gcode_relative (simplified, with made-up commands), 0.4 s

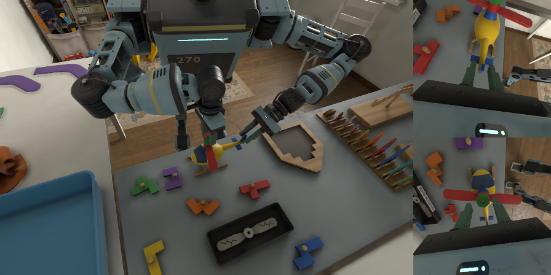R 438 -10 165, 2 0 -100, -94 -35 -2, 46. L 397 140 88, 20 -74 -65, -97 -26 -1, 27. Base. Camera 855 -78 686, -62 9 -78, 12 99 2

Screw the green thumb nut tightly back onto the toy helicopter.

T1 G91 G1 X-7.6 Y-5.6 Z24.1 A6.5 B-10.5 C-0.7 S48.7
T2 G91 G1 X-8.6 Y31.9 Z45.6 A-0.1 B0.0 C0.1 S38.1
